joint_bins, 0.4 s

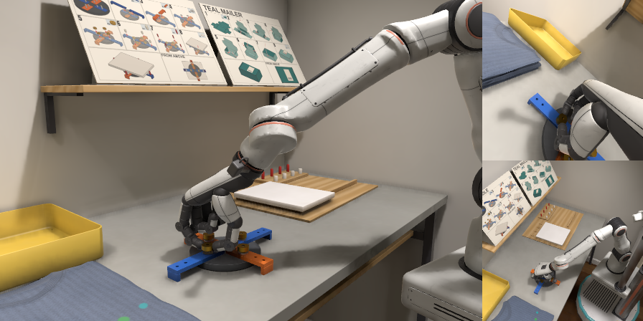R joints -61 17 106 -51 37 58, 414 523 27, 0 0 -100, 90 43 0, 8, tips 21 45 154, 27 86 156, 9 63 98, -14 59 88, -30 57 79. Torso joints 368. Base. Camera -263 913 358, 81 -56 -18, -57 -82 0

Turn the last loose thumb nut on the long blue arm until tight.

128 128 128 128 128 128 26 127 119 129 127 136 129 128 128 128 128 128 128 128 128 128 128 128 128 128
